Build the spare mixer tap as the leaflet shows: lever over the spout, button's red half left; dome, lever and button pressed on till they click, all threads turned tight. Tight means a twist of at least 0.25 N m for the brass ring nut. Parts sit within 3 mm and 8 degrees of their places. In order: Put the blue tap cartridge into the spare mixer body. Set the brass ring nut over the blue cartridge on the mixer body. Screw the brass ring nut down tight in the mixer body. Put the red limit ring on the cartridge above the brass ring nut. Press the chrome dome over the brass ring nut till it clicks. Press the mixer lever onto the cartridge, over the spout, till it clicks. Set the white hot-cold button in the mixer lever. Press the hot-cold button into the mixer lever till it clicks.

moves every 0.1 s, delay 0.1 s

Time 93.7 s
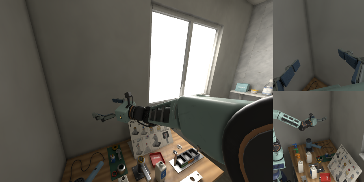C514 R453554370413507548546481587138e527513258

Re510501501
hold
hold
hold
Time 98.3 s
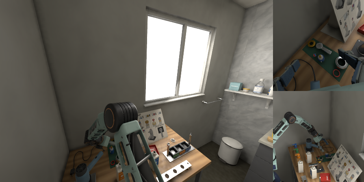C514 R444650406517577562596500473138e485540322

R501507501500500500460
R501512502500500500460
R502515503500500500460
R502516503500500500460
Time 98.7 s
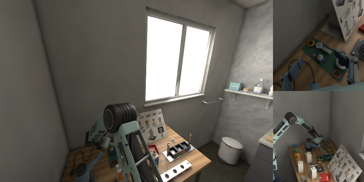C514 R445653407517577562596500473108e484542323

R502516503500500500460
R501515504500500500460
R501514505
R502511504
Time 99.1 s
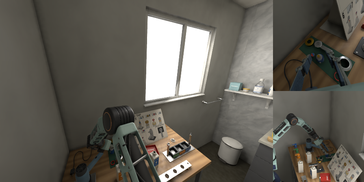C514 R445660409517577562596500473050e482546326

R502509502
hold
R500502500
hold
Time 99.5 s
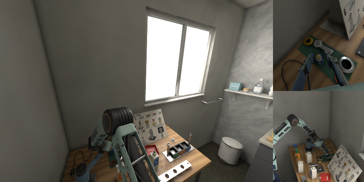C514 R446663409517577562596500473046e481548327

R500500500500500500470
hold
hold
hold
hold
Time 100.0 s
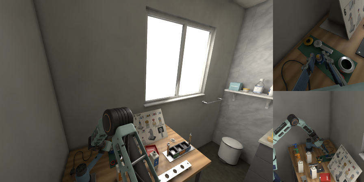C514 R446663409517577562596500473024e481548327

hold
hold
R500500500500500500491
hold
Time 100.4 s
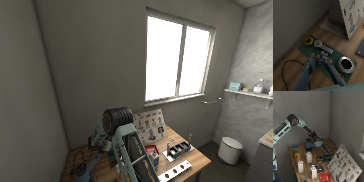C514 R446663409517577562596500473023e481548327

hold
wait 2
R500496500500499500500
R500491500500498500500
R501483500500496500500
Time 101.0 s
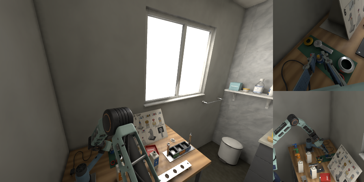C514 R446663409517577562596500473023e481548327

R503476500500493500500
R511473497500490500500
R521474494500488500500
R527478492500486499500
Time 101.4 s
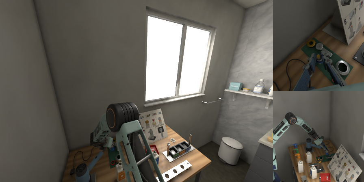C514 R448653409511576564599500483023e487540323

R530482491500485499500
R533483490500485500500
R536482489499485500500
R541480487499485499500
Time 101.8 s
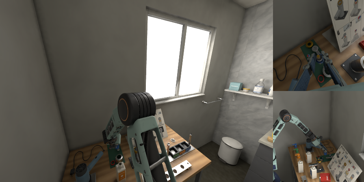C514 R461645405497576565600499505023e499528314

R544480486500486499500
R536484488500488500500
R526490491499491500500
R522492493499493500500
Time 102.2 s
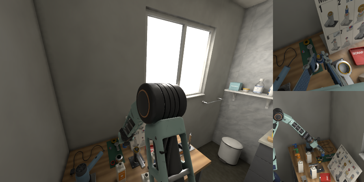C514 R477637399484576563597498526023e513520302

R521491493500493500500
R522489494501493500500
R522489494500493501500
R521489494500493501500
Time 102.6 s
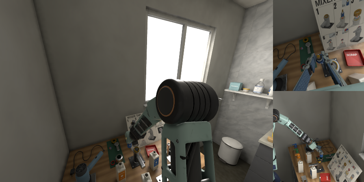C514 R487633396478577560593498536023e524518297

R522489494501493500500
R522492495501493500500
R522496495500493500500
R515502497500495501500e523504499
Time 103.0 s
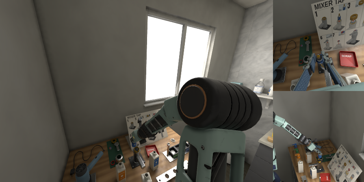C514 R496630393472577558589497546023e534517291

R505506498500497500500e520506504
R500505500e511504504
R500502500500500500500e502501502
R500500500e500500501
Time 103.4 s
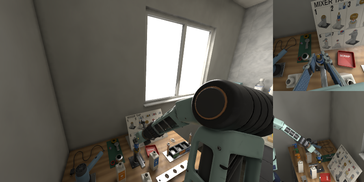C514 R499631391469577556586497551023e541519291

hold
hold
R501503500
R501507499501500499500
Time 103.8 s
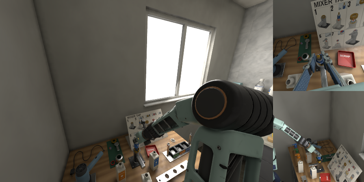C514 R500632392469577556586498551023e541519292

R502510499
R502511500500500499500
R501512500
R500511500
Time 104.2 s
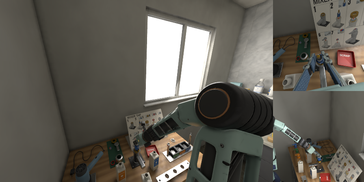C514 R500635391470577556586496551023e545521294

R500509499
R501508499
hold
R501503500
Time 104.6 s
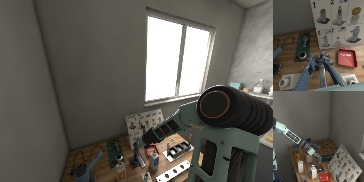C514 R500639391470577556586496551023e549523298

hold
hold
R501504500
R501507500
R501510500
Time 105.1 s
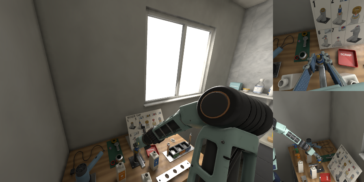C514 R500640391470577556586496551023e550524298

R501511500
R501511500
R501509500
R501506500
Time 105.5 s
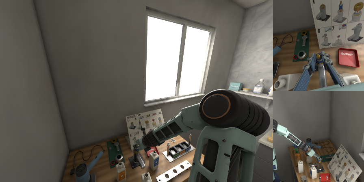C514 R500644392470577556586496551023e554527301

hold
hold
R501501500500500500523
hold
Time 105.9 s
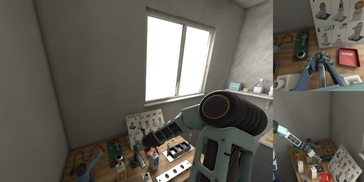C514 R500645392470577556586496551023e554527302

R501500500
hold
hold
R500500500
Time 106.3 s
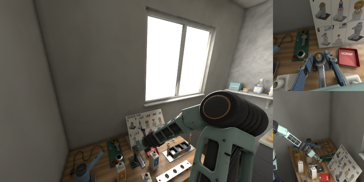C514 R500645391470577556586496551046e555527302

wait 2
R501495499
R501489498500500500521
R499481498
R494476501500499500500
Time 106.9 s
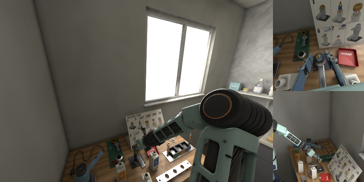C514 R500642391470577556586496551050e553526300

R482480513
R470488524499498500500
R463492529
R463492530500498500500
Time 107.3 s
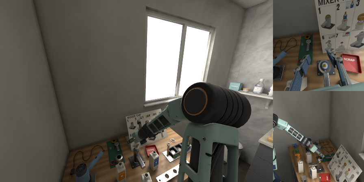C514 R494635396468577555585497553067e539521299

R462493531500498500500
R460495533e466509524
R459499533500498500500
R461504531500498500500
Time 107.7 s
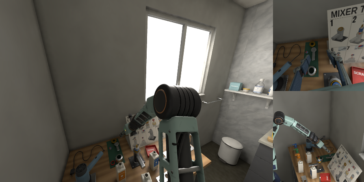C514 R475631412466577554583498555067e523523308

R465512528500498500500
R467519525500498501500
R472527523
R475533520501498501500
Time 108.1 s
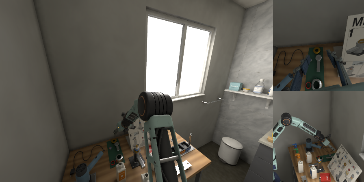C514 R461635423464577552582499558067e512531321

R476538519
R478540518500498501500
R481539515
R487534512
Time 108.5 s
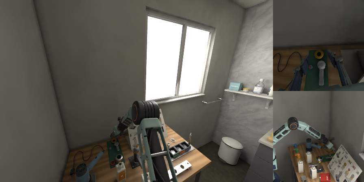C514 R451650432462577551580500560067e507543334

R493524508
R496515505
R499508502
R500503500500499500500
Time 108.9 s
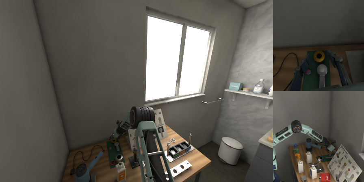C514 R447661436461577551580500560067e504553340

hold
hold
R498503500
R497506502
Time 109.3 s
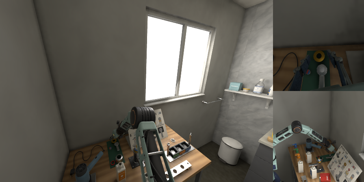C514 R447661436461577551579500561067e505553341

R496511503
R496515505
R495518505
R495517505
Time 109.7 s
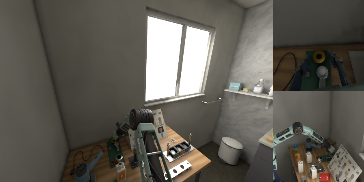C514 R445667438461577551579500561067e503557343

R497513504
R499508502
R500504501
R500501501
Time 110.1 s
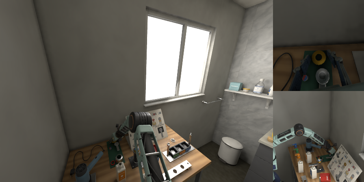C514 R444672439461577551579500561067e502562345

hold
R500500500500501500477
hold
hold
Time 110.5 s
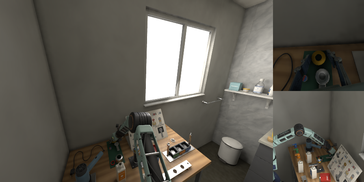C514 R444672439461577551580500560059e502562345

hold
R500500500
hold
hold
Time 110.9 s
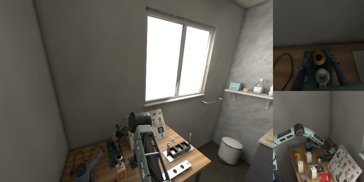C514 R444672439461577551580500560053e502562345

hold
R500495500
R500489500
R501478499
R504470497
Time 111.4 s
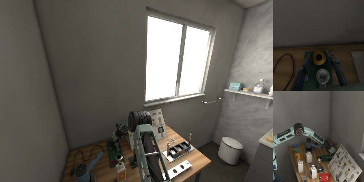C514 R444670439461577551580500560052e502561344

R513466490500501500500
R521466482
R528465478500501500500
R530466476500501500500
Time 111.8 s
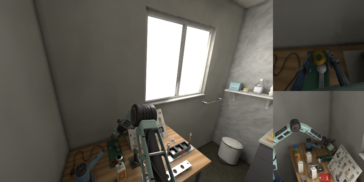C514 R450654434462576552581500559052e505549338

R531467474
R533467473499501500500e525468469
R533469473499502500500e524472468
R534473472
